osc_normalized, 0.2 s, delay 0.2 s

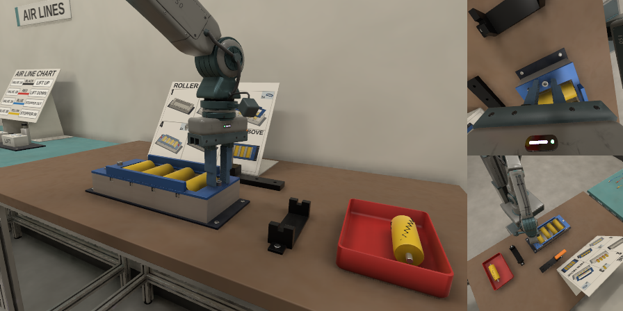R 455 -127 69, -1 0 -100, -91 42 1, 23. Base. Camera -3 -352 239, 90 38 -24, 39 -92 2

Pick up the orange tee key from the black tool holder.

[0.076, 0.019, 0.142, 0.000, 0.000, 0.371, -0.88, 0.000, 0.000, 0.000]
